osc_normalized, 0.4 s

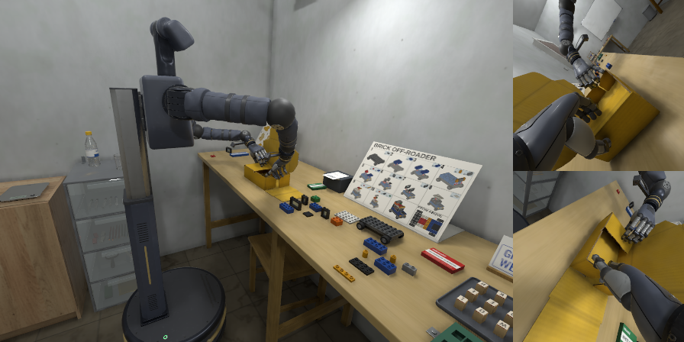R 526 -161 57, 22 -13 -97, 5 99 -12, 0, tips 64 96 80, 23 79 105, 5 84 111, -13 79 106, -31 68 91. L 541 99 66, 25 -36 -90, 10 93 -34, 46, tips 15 -16 124, 20 -78 126, 4 -77 125, -12 -77 122, -28 -79 109. Base. Camera -94 -1082 477, 44 84 -32, 89 -45 3

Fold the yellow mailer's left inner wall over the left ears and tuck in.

[0.000, 0.000, 0.000, 0.000, 0.000, 0.000, 1.00, 0.000, 0.000, 0.000, 0.006, 0.004, 0.001, 0.000, 0.000, 0.000, 0.000, 0.000, 0.000, 0.000, 0.000, 0.000, 0.037, -0.027, -0.084, 0.383, -0.133, 0.065, 0.06, 0.000, 0.000, 0.000, 0.007, 0.008, -0.007, 0.000, 0.000, 0.000, 0.000, 0.000, 0.000, 0.000, 0.000, 0.000, 0.000, 0.000, 0.000]
